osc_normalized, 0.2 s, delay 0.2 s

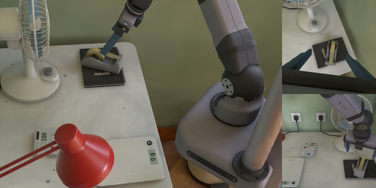R 592 -156 162, 42 15 -90, 34 -94 0, 128. Camera -145 872 1186, 35 -61 -71, -82 -57 8

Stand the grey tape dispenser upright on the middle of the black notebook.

[-0.004, 0.003, 0.002, 0.000, 0.000, 0.000, -1.00]
